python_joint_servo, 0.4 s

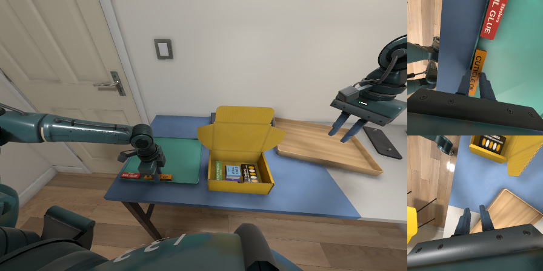R joints 103 46 -89 84 -82 102 -94, 515 -269 248, 0 0 -100, 73 68 0, 22. L joints 99 67 -122 122 80 -68 -19, 358 290 26, 1 -1 -100, 97 26 0, 20. Torso joints 364. Base. Head 17 40. Camera 111 24 501, 73 22 -64, 28 -96 0
right.servo_j([1.805, 0.801, -1.551, 1.464, -1.432, 1.772, -1.642])
right.gripper.move(0.022)
left.servo_j([1.729, 1.177, -2.133, 2.131, 1.393, -1.180, -0.339])
left.gripper.move(0.020)
torso.move(0.364)
base.move(0.000, 0.000, 0.000)
head.move(0.289, 0.699)

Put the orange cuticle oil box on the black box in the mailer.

left.servo_j([1.776, 1.189, -2.095, 2.151, 1.455, -1.246, -0.342])
left.gripper.move(0.016)
head.move(0.290, 0.698)
